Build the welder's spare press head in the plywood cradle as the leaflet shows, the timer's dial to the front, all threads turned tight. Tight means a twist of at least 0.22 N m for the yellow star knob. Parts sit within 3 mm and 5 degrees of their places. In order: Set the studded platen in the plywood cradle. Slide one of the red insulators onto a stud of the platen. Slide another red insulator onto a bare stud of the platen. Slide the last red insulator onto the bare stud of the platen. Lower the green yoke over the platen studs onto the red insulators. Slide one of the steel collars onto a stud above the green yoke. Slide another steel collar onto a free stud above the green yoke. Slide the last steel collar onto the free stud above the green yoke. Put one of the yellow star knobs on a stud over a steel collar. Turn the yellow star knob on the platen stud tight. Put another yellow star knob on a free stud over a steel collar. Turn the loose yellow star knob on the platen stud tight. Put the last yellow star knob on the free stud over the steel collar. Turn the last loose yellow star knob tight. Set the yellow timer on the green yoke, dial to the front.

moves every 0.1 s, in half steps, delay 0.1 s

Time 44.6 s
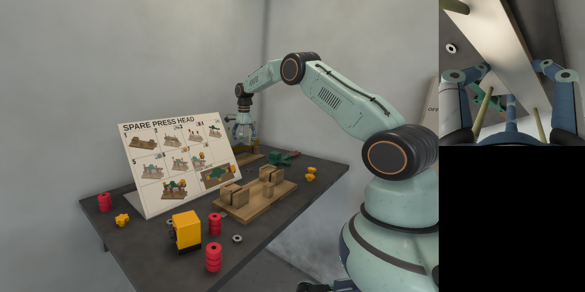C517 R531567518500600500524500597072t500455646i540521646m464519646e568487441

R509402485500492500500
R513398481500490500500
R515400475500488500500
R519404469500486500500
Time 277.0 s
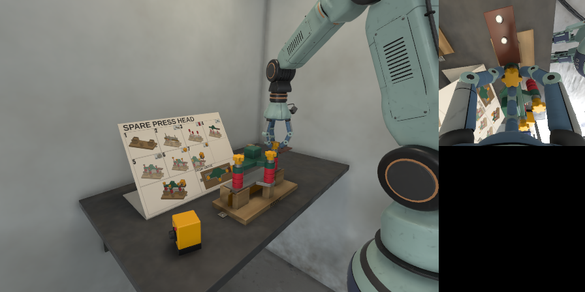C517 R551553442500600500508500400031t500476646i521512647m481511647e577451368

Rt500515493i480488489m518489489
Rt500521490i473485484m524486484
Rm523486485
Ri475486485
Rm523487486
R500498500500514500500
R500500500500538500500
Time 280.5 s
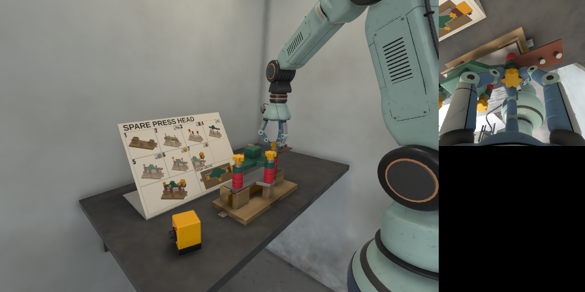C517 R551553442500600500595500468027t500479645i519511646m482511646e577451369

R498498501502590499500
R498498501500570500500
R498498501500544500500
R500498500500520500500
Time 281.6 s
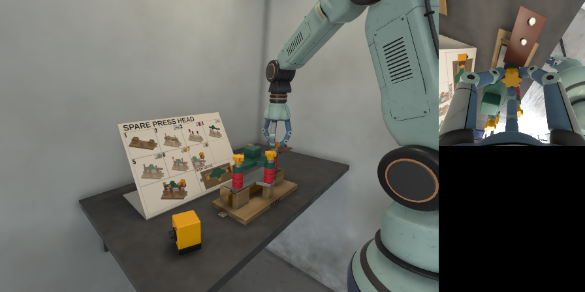C517 R551553442500600500557500418028t500478646i519511646m482511646e577451369

Rt500520491i474484484m525486485
Rt500522489i472483481m528484482
Rt500525486i469481477m530483478
Rt500520490i474484483m525485484
Rt500507497i491494496m509495496
Rt500499500i501500500m499500500
Rt500496500i503501500m497501500
Rt500495500i504502500m496502500
Rt500492501i507504500m493504500
Rt500494501i506503500
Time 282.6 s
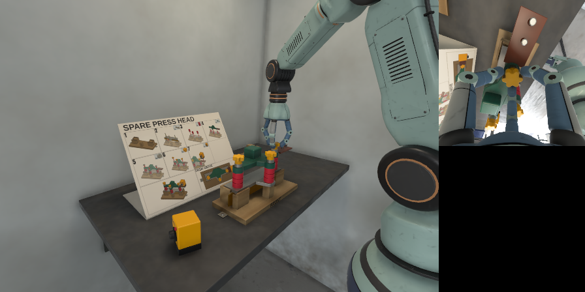C517 R551553442500600500557500418036t500474646i523513647m478513646e577451369

Ri504502500
R500500500500496500500i501500500m498501500
R500500500500476500500
R500500500500450500500
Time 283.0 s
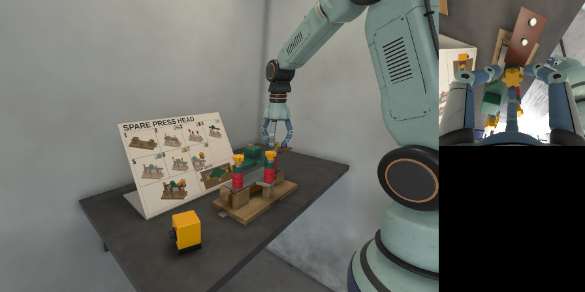C517 R551553442500600500560500420047t500469647i528516647m473516646e577451369

R500500500498424501500
R500500500498408501500
R502500499500400500500
R502500499500398500500
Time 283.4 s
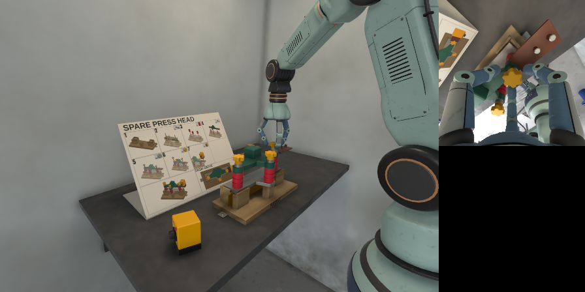C517 R551553442500600500594500467047t500469647i527516647m473516646e577451369

R499500498500398500500
R498500501498398501500
R500500500498398501500
R500500500498398501500
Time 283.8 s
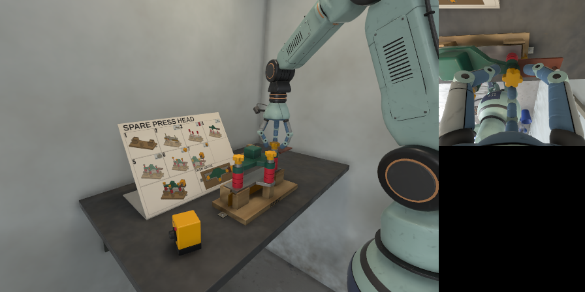C517 R551553442500600500591500541047t500469647i527516647m473516646e577451369

R500500500501398502500
R500500500501400502500
R500500500500400500500
R500500500498398501500
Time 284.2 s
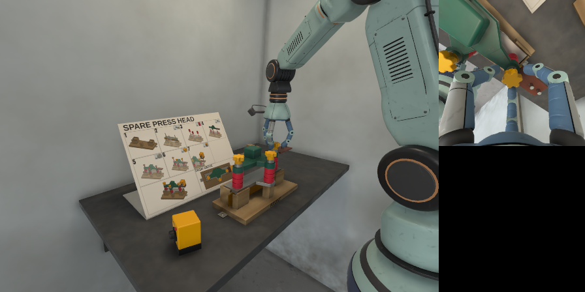C517 R551553442500600501538500592047t500469647i527516647m473516646e577451368

R500500500498396501500
R500500500500398500500
R500500500500400500500
R500500500500398500500
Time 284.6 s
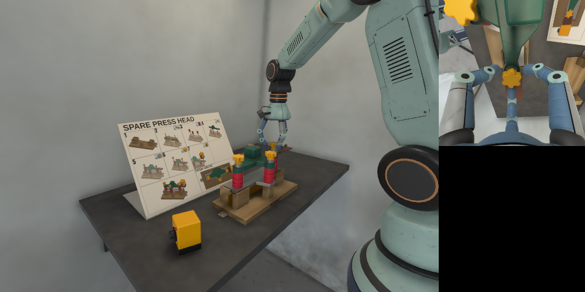C517 R551553442500600500463500593047t500469647i527516647m473516646e577451369

R500500500500398500500
R500500500500398500500
R500500500500398500500
R500500500500398500500
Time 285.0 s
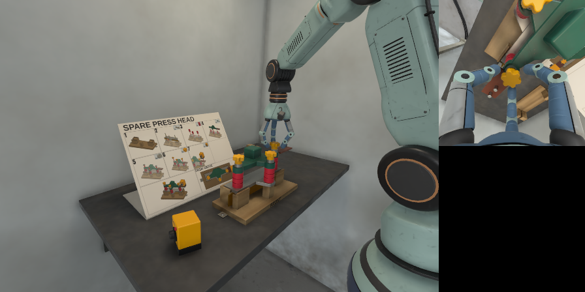C517 R551553442500600500409500541047t500469647i527516647m473516646e577451368

R500500500498400501500
R500500500498398501500
R500500500500398500500
R500500500500398500500
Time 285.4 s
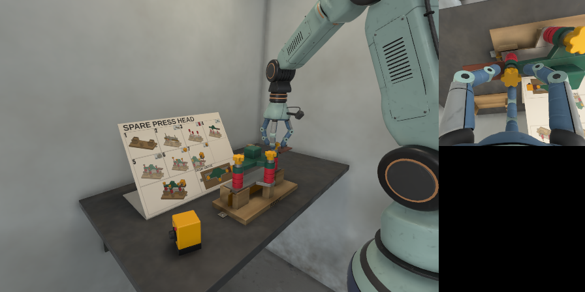C517 R551553442500600500406500467047t500469647i527516647m473516646e577451369

R500500500500398500500
R500500500500398500500
R500500500500398500500
R500500500500402500500
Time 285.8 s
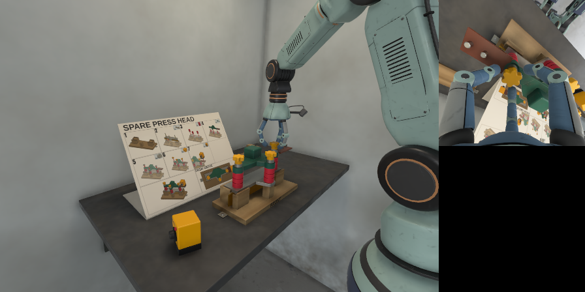C517 R551553442500600500455500411047t500469647i527516647m473516646e577451369

R500500500500420500500
R500500500498444501500
R500500500498470501500
hold
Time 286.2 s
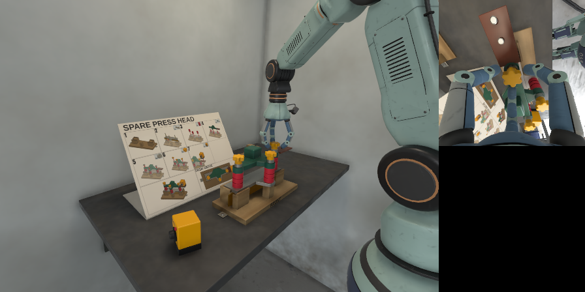C517 R551553442500600500506500400047t500469647i527516647m473516646e577451369

hold
hold
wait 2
R500502500
hold
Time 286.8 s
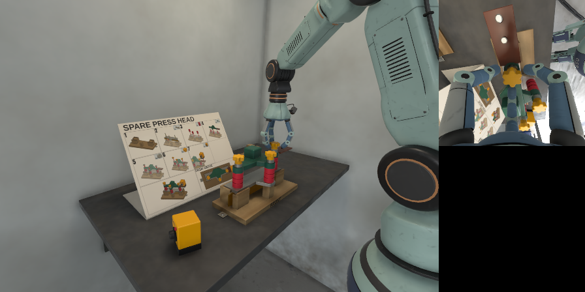C517 R551553442500600500507500400047t500469647i527516647m473516646e577451369

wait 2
Rt500505500i496498500m504498500
hold
Rt500505500i496498500m504498500
Rt500505500i496498500m504497500
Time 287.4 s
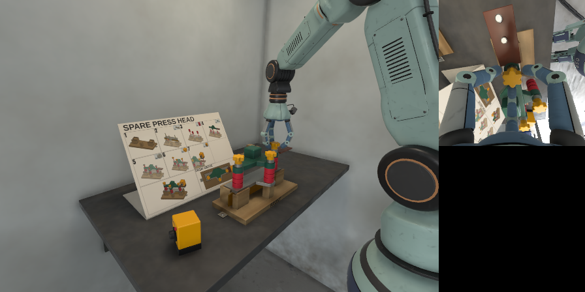C517 R551553442500600500507500400040t500473647i524514647m476514646e577451369

Rt500505500i496498500m504497500
Rt500501500i499500500
Rt500500499m504498500
Rt500508497i492495496m507496497
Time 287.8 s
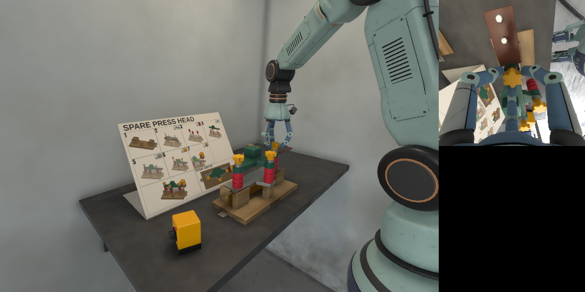C517 R551553442500600500507500400033t500476647i522513646m480512646e577451369

Rt500519492i479487489m519489490
Rt500523489i473484484m524486485
Rt500522490i474485486
hold
R502498499500514500500t500521490i475484486
R502498499500538500500
R502498499502564499500t500522489i474483484m525486485
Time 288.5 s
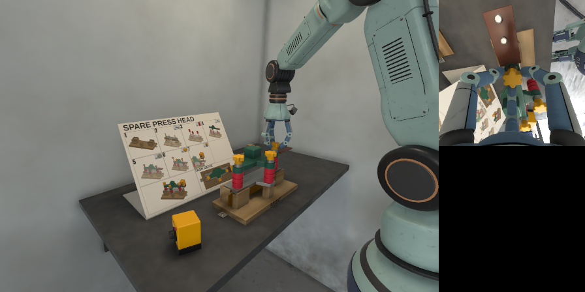C517 R551553442500600500499500400031t500477646i521512646m481511646e577451369

R500498497502584499500t500525487i471482481m528484482
R499500498500598500500t500528485i468481478m531482479
R500498500500602500500t500529484i467480476m531481477
R500498497500602500500
